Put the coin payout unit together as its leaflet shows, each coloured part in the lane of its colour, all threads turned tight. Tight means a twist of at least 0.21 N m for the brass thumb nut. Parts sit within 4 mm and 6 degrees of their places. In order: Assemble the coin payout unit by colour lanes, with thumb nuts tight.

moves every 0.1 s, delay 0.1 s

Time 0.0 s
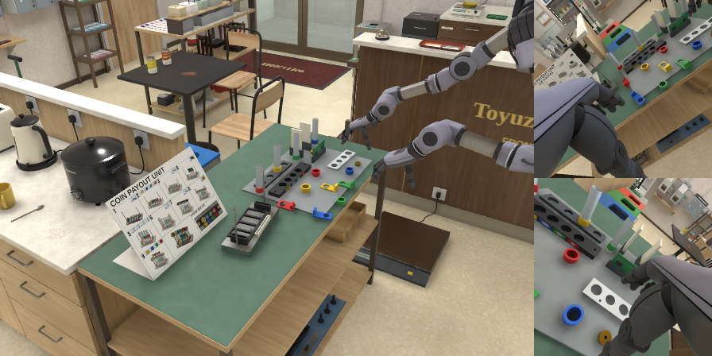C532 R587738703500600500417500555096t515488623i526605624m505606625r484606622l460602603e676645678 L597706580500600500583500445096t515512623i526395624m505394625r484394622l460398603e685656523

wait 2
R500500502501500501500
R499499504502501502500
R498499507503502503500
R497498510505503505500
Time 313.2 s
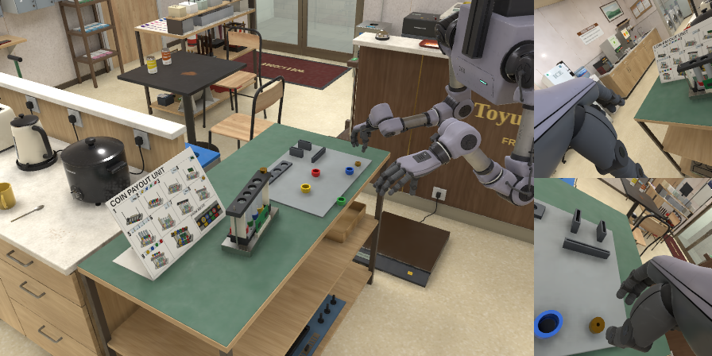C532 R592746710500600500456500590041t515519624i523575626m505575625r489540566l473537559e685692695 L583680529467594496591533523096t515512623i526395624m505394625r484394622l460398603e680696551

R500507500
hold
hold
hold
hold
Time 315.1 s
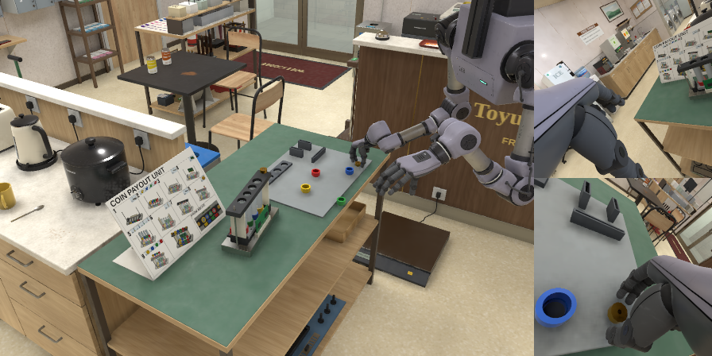C532 R593765710501600500456500590041t515519624i523575626m505575625r489540566l473537559e682694692 L583680529466594496591533523096t515512623i526395624m505394625r484394622l460398603e680696551

R500501500
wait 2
Rt500504500i500496500m500496500
Rt500507500i499492500m500493500
Rt500510500i499489500m500490500
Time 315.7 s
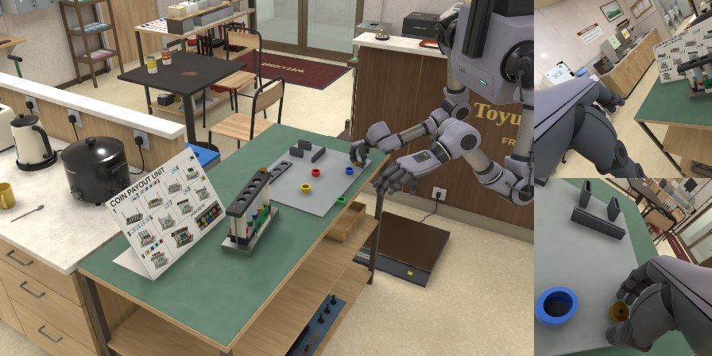C532 R592765710501600500456500590040t515519624i523574626m505574625r489540566l473537559e682694692 L583680529466594496591533523096t515512623i526395624m505394625r484394622l460398603e680696551

Rt500510500i499494500m500495500
Rt500504500i499494500m500494500
Rt500501499i500496499m500498499
Rt501507498i499493498m500496498r500500499l500501499
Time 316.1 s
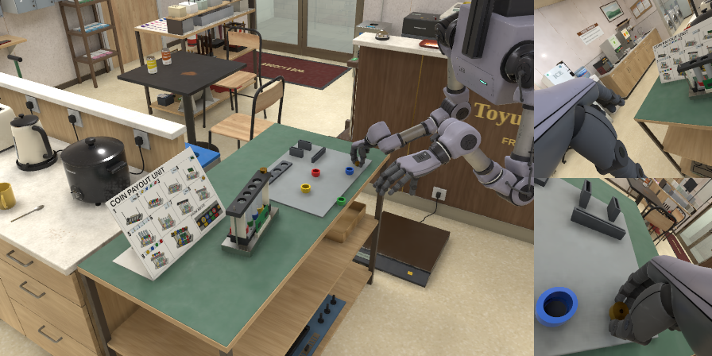C532 R592765710501600500456500590023t515528625i522566626m505565626r489540566l473537559e682694692 L583680529466594496591533523096t515512623i526395624m505394625r484394622l460398603e680696551

Rt502514496i499492497m500495497r500500497l500500497
R500493500t502517495i499492497m500495498
R500480500t502518495i499491497m500494498r500500497l500500498
R499465500500498500500t502517495r500500497l500500498
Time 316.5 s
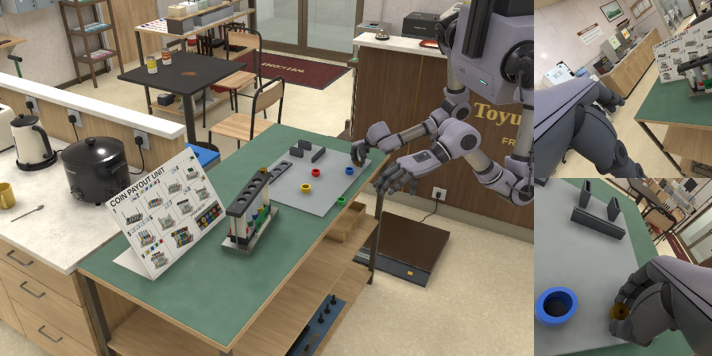C532 R593765710501600500456500590020t515528624i522564625m505563624r489540563l473537557e682694692 L583680529466594496591533523096t515512623i526395624m505394625r484394622l460398603e680696551

R497454499500497500500l500500498
R494448498500494500500i499490497m500493498r500500497l500500498
R489444497500491500500t502518495i499489497l500501498
R485449495500486500500r500501497l500501498
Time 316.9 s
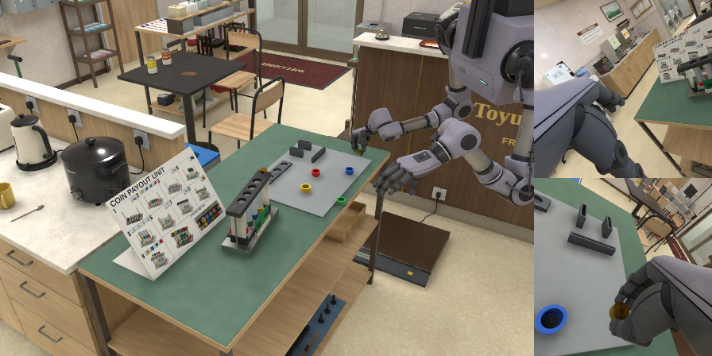C532 R591747709500600500452500588020t515529624i522564625m505564625r489540560l473537554e685692695 L583680529466594496591533523096t515512623i526395624m505394625r484394622l460398603e680696551

R481458494500483500500l500501498
R479468493500481500500
R478476493500480500500m500492497r500501499l500501499
R478482493500480500500
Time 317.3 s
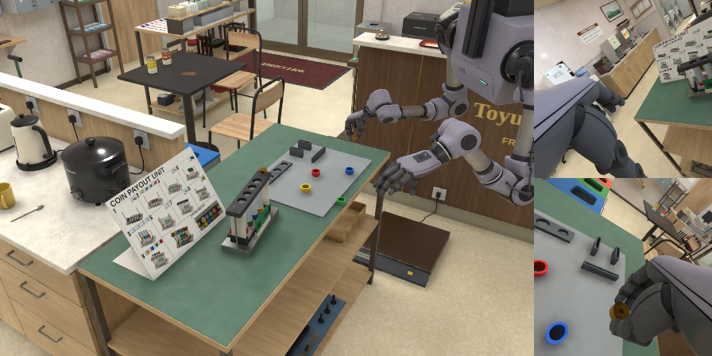C532 R584729707500600500434500575020t514529624i522564626m505564625r488541557l473539552e682692701 L583680529466594496591533523096t515512623i526395624m505394625r484394622l460398603e680696551

R479485493500481500500
R479485494500481500500r500501499l500501499
R479486494500480500500t503515496i499490498m500494498
R479485494500480500500t502513497i499491498m500495498
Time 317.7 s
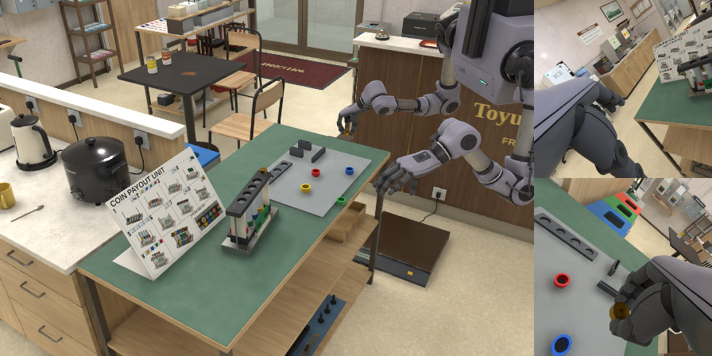C532 R576723704500600501415500553020t514529624i522564625m505564625r488542556l472540551e675691707 L583680529466594496591533523096t515512623i526395624m505394625r484394622l460398603e680696551

R478485493499480500500t502515496i499490497m500494498
R479485493499481500500t502517495i499489496m500493497
R479485493500481500500t502518494
R479485493500480500500
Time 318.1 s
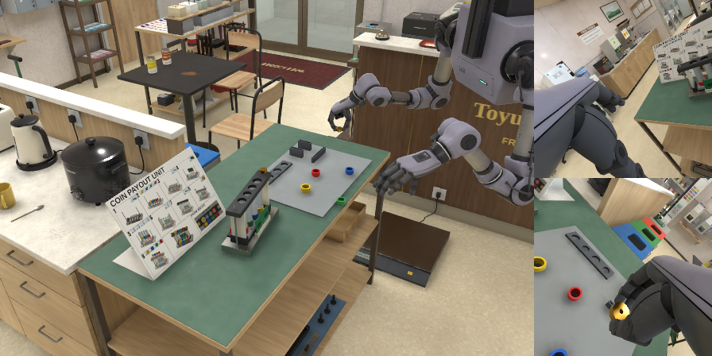C532 R567717702501600501404500528020t515529624i522564626m505563625r488543556l472540550e667689716 L583680529466594496591533523096t515512623i526395624m505394625r484394622l460398603e680696551

R479486493499480500500
R479485494499480500500
R479485494500481501500
R479485493500481501500
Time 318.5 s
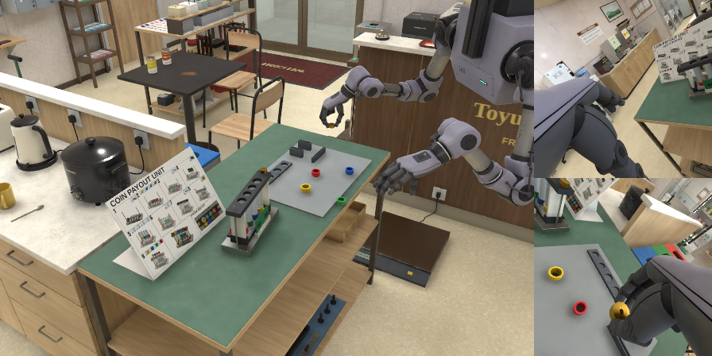C532 R558711699501600501400501499020t515529624i522564626m505563625r488543555l472540550e657684724 L583680529466594496591533523096t515512623i526395624m505394625r484394622l460398603e680696551

R479485493499481500500
R478485494499480500500
R479486494500481500500
R481487494500483500500
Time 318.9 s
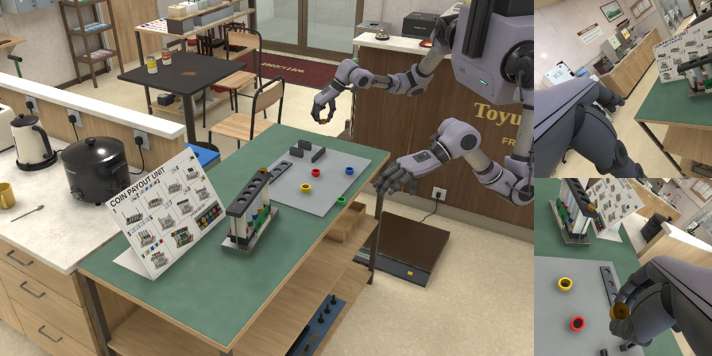C532 R549705696500600501404500472020t515529624i522564626m505563625r488543555l472540550e646680729 L583680529466594496591533523096t515512623i526395624m505394625r484394622l460398603e680696551

R484488494500485500500
R489491497500490500500
R495496498499495500500t503515496i499491497m500494498
Rt503512497i499492498m500496499
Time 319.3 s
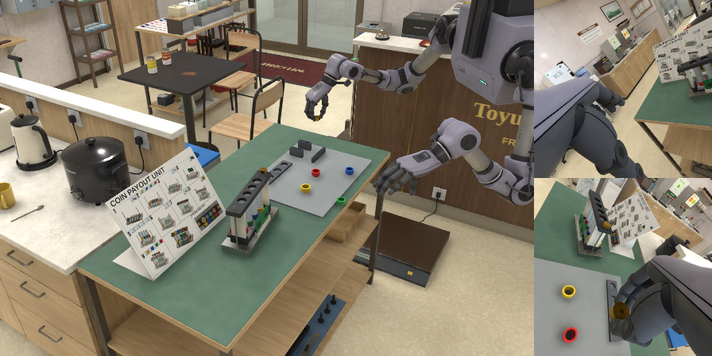C532 R543700694500600501412500453020t515529624i522564626m505563625r488543555l472540550e637678729 L583680529466594496591533523096t515512623i526395624m505394625r484394622l460398603e680696551

Rt502512497
R500500500
Rm500495498 B502500503
B507498512
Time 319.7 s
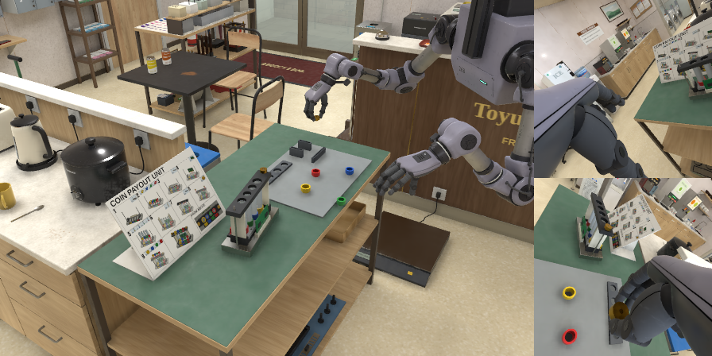C532 R543700694500600500413500451021t515529624i522564626m505564625r488543555l472540550e637677729 L583680529466594496591533523096t515512623i526395624m505394625r484394622l460398603e680696551

B514495524
B521493538
B528491550
B534489560
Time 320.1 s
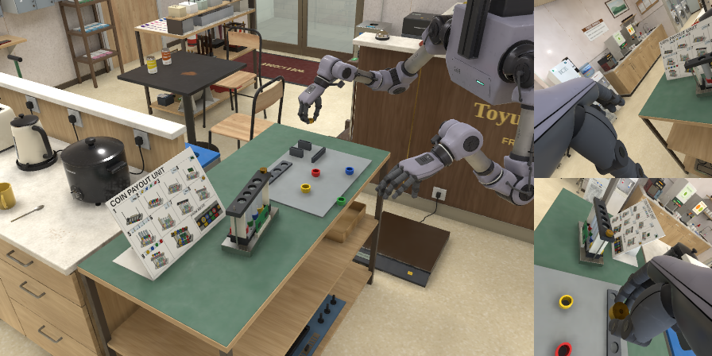C532 R536700688500600500415500448020t515528624i522564626m505563625r488543555l472540550e626677727 L583680525467594495590533527096t515512623i526395624m505394625r484394622l460398603e680696551

B539488568
B543487575
B544487579
B545487580
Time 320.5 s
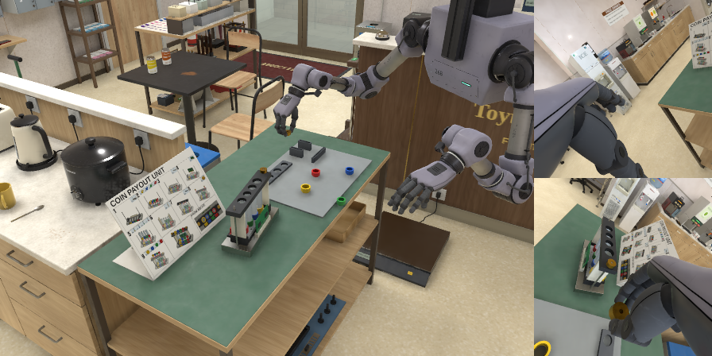C532 R512700662500600500425500433020t515528624i522564626m505563625r488543555l472540550e591677715 L588680510468594489584534543096t515512623i526395624m505394625r484394622l460398603e678696553

Rt501513496 B545487579
B543487576
B540488571
Rt502515496i499490497m500494498 B535489563
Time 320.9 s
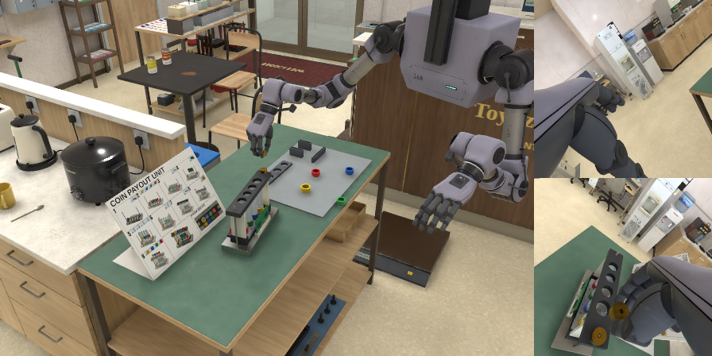C532 R487700618500600500445500417020t515529624i522564626m505564625r488543555l472540550e554678693 L598680490472594481570534563096t515512623i526395624m505394625r484394622l460398603e675696554

Rt501512497i499492497m500496498 B530491554
B524493543
B518494531
B510496517
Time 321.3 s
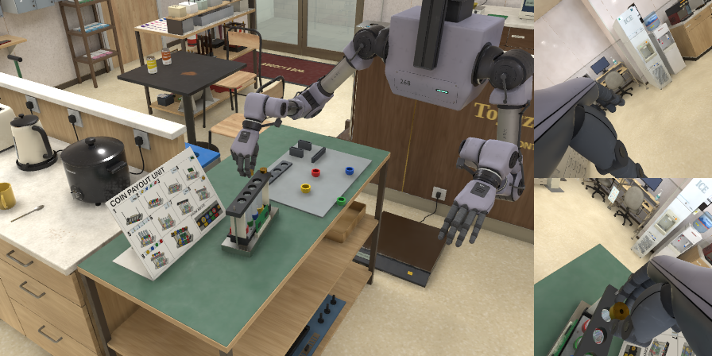C532 R477700587500600500459500409020t515528624i522564625m505564625r488543555l472540550e532677672 L608680479475594477559534573096t515512623i526395624m505394625r484394622l460398603e673696555

hold
hold
hold
hold
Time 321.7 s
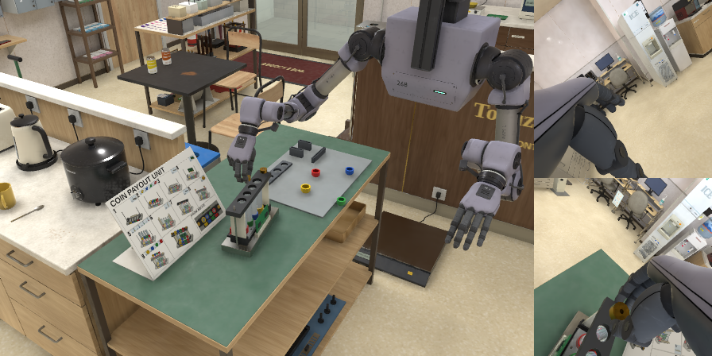C532 R476700582500600500462500408020t514528624i522564625m505564625r488543555l472540550e528677668 L610680477476594476557533575096t515512623i526395624m505394625r484394622l460398603e673696555

hold
hold
R497501497500496500500
R493503493500491500500
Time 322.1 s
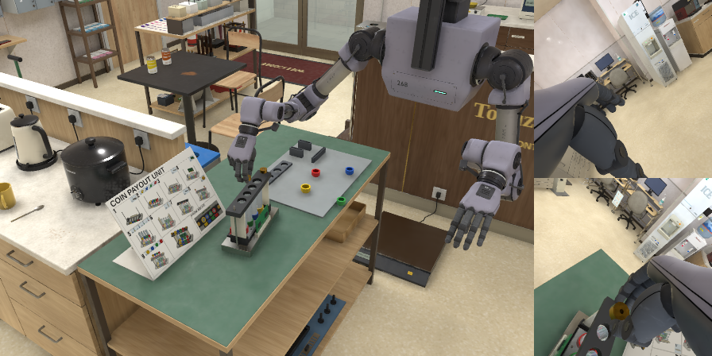C532 R476700582500600500462500408020t514528624i522564625m505564625r488543555l472540550e528677668 L610680477476594476557533575096t515512623i526395624m505394625r484394622l460398603e673696555

R489505489500486500500
R488506487501483500500t503514497m500495499
R486507486501482500500t503515496i499491498m500494498
R486507485500481500500t503517495i499490497m500493498
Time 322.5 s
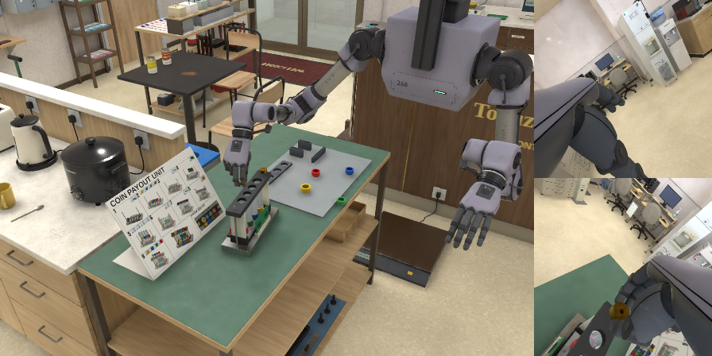C532 R472702578500600501478501402020t515528624i522564625m505564625r488543555l472540550e525678661 L610680477476594476557533575096t515512623i526395624m505394625r484394622l460398603e672696555

R486507485500481500500t502518494i499489497m500493497
R487508486501482500500
R490515489501487500500
R494523494500492501500
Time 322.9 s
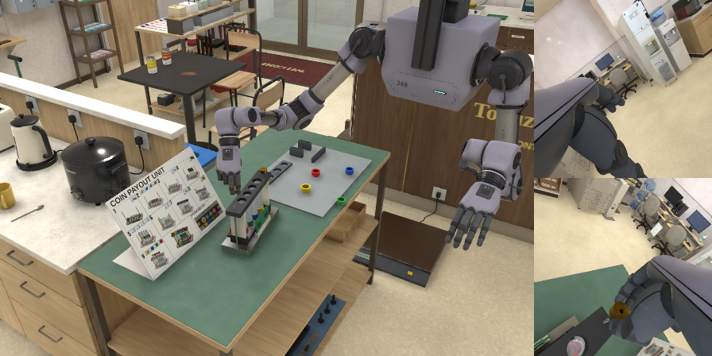C532 R466705572500600502505502400020t515529624i522564626m505563625r488543555l472540550e521677647 L610680477476594476557534575096t515512623i526395624m505394625r484394622l460398603e672696555

R498523498
R500515500500499500500
R500507500
Rt501511497i499491497m500496498
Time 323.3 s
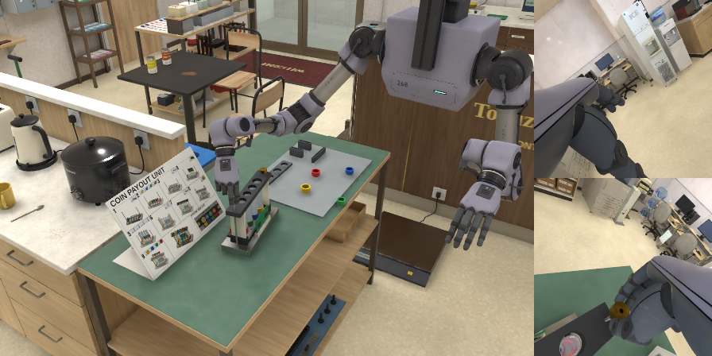C532 R465713570500600502513502401020t515529624i522565626m505564625r488543555l472540550e522678642 L610680477476594476557533575096t515512623i526395624m505394625r484394622l460398603e672696555

hold
hold
Rt501512497i499492498m500496499
hold
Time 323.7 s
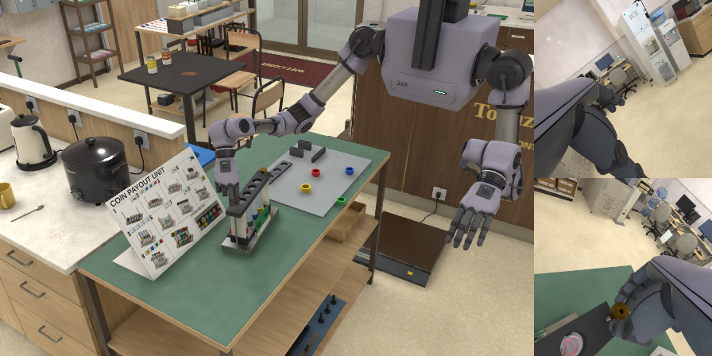C532 R465714570500600502513502401020t515528624i522564625m505564625r488543555l472540550e522678642 L610680477476594476557533575096t515512623i526395624m505394625r484394622l460398603e673696555

R500500501
hold
hold
hold
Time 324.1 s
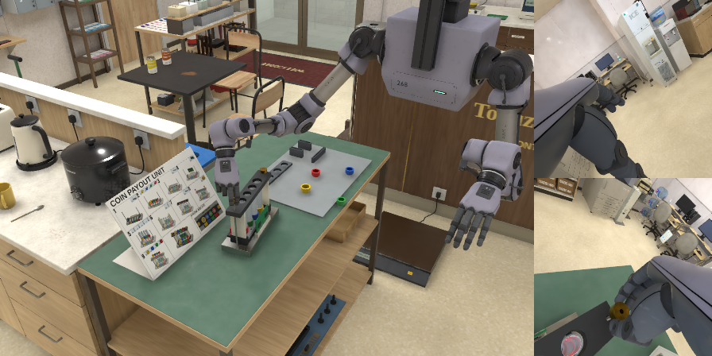C532 R465714571500600502513502401021t514529624i522564626m505564625r488543555l472540550e522678642 L610680477476594476557533575096t515512623i526395624m505394625r484394622l460398603e673696555

R500501500
R500502500500500501500
R500504499
R500504499
R500504499
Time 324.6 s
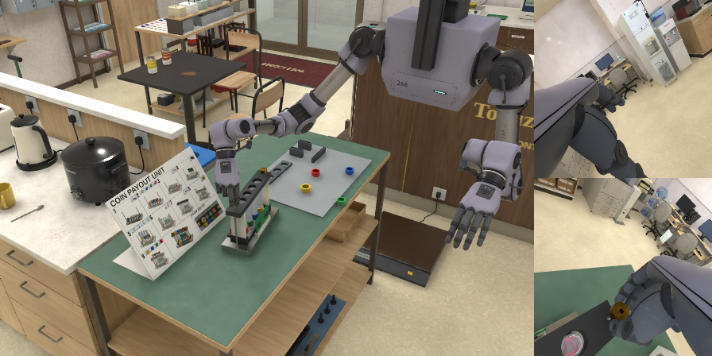C532 R465715571499600502513502401021t514529624i522564626m505564625r488543555l472540550e522678642 L610680477476594476557533575096t515512623i526395624m505394625r484394622l460398603e673696555

R500504500
R500504500
hold
R499501500
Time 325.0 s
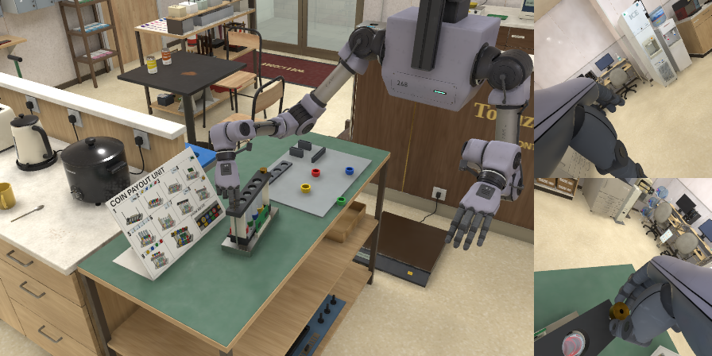C532 R465717570499600502513502401021t514529624i522564626m505564625r488543555l472540550e523678642 L610680477476594476557533575096t515512623i526395624m505394625r484394622l460398603e672696555

R500502500
R500503500
R500504500
R500504500
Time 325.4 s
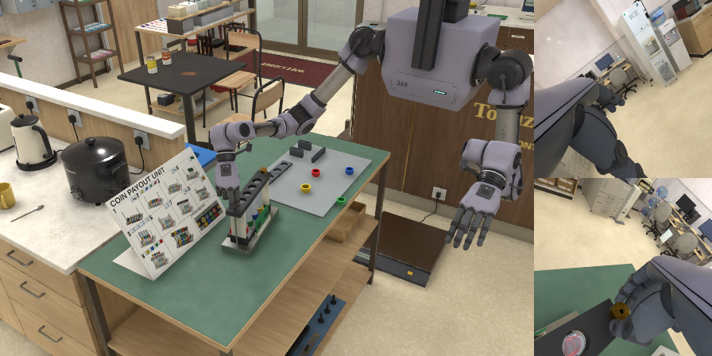C532 R465718570499600502513502401021t514529624i522564626m505564625r488543555l472540550e523679642 L610680477476594476557533575096t515512623i526395624m505394625r484394622l460398603e673696555

R500504500
R500504500
R500505500
R500504500t503512497
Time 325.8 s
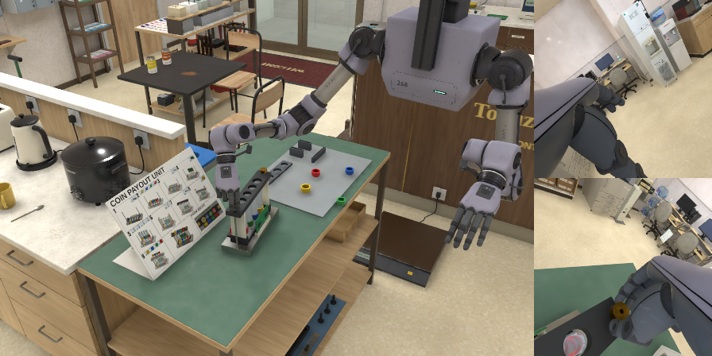C532 R465719570499600502513502401021t514529624i522564626m505564625r488543555l472540550e523679641 L610680477476594476557533575096t515512623i526395624m505394625r484394622l460398603e673696555

hold
hold
R500501500500512500500
R500501500500526501500
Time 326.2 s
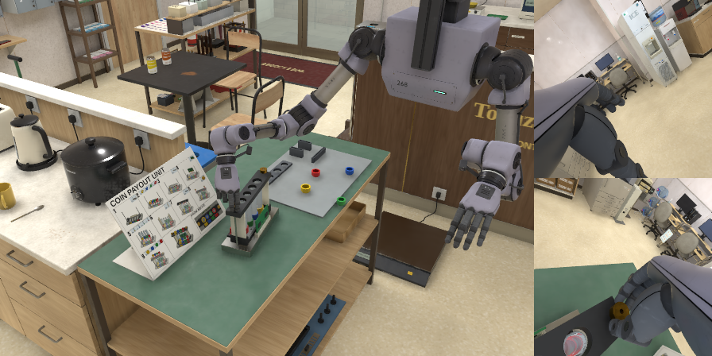C532 R464720570499600502512502401021t515528624i522564626m505564625r488543555l472540550e523679641 L609680477476594476557533575096t515512623i526395624m505394625r484394622l460398603e673696555

R501501500500540501500t501514496i499491497
R500501500500549501500t502515496i499490497m500495498
R500501500500555501500t502517495i499489497m500494498
R500501500500556502500t502518495
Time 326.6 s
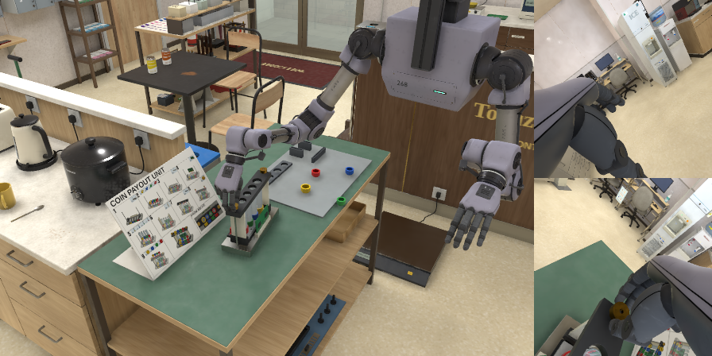C532 R464720570500600502455502411020t515529624i522564625m505563625r488543555l472540550e532685644 L610680477476594476557533575096t515512623i526395624m505394625r484394622l460398603e673696555

R500501500500555502500
R500501500500555502500m500494498
R499501500500555502500
R499501500501555501500
